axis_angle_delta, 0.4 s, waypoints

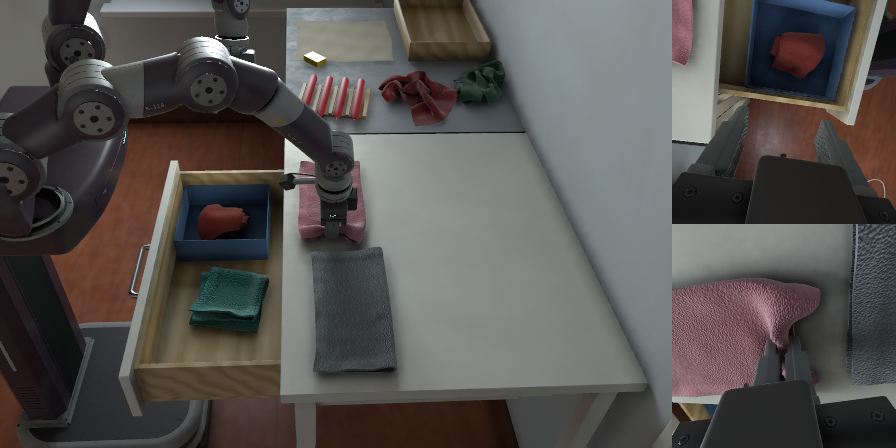R 553 -30 155, 0 20 -98, 0 -98 -20, 9. L 347 244 273, -5 -28 -96, -100 3 4, 69. Base. Camera 493 -956 1015, 5 74 -67, 100 -5 2

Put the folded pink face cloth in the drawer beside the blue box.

right position: -2.9 6.5 13.4; rotation: -0.12 0.34 -0.93 0.9; gripper: 0.4
left position: 0.0 0.0 0.0; rotation: 0.59 0.81 0.01 0.1
base: 0.0 0.0 0.0
